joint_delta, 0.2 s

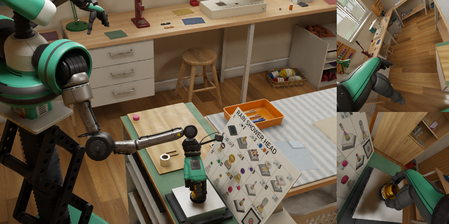R joints -12 28 54 90 -9 -99 79, 123 -712 87, 0 1 -100, -70 -71 -1, 45, tips 15 14 125, 24 74 126, 6 75 125, -10 42 56, -22 42 51. L joints 77 36 -53 117 54 -108 62, 453 88 404, 0 0 -100, -100 0 0, 96, tips 15 12 123, 21 -106 124, 4 -106 125, -13 -107 122, -28 -104 102. Torso joints 390. Base. Camera -843 -1313 1189, 66 50 -56, 61 -80 0

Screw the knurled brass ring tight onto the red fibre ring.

R545517490455463450561486t500502500i500499500m500499500r500500500l501499501 L500501501501501500500500 B500500500
